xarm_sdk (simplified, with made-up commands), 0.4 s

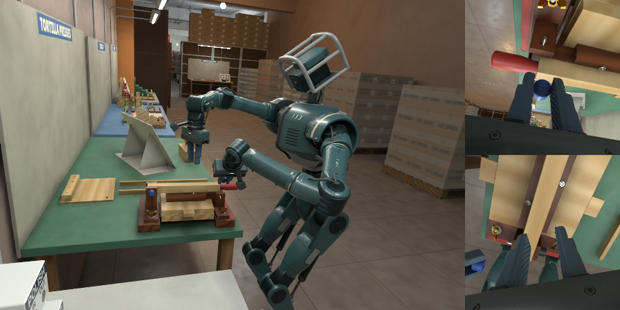R 515 38 1033, 0 0 -100, 49 -87 0, 30. L 417 124 981, -2 -67 -74, 100 -3 1, 19. Base. Camera 707 1105 1387, -29 -91 -29, -96 28 8
right.set_servo_cartesian([515.4, 37.8, 1033.4, 179.9, 0.2, 29.2])
right.set_gripper_position(228)
left.set_servo_cartesian([417.0, 124.3, 980.6, 179.4, 42.1, 87.8])
left.set_gripper_position(149)
base.move(0.0, 0.0, 0.0)

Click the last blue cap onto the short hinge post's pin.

right.set_servo_cartesian([508.3, 32.1, 1026.5, 183.8, -3.3, 33.1])
right.set_gripper_position(0)
left.set_servo_cartesian([414.9, 119.8, 965.9, 179.4, 41.9, 87.8])
left.set_gripper_position(119)
base.move(0.0, 0.8, 0.0)
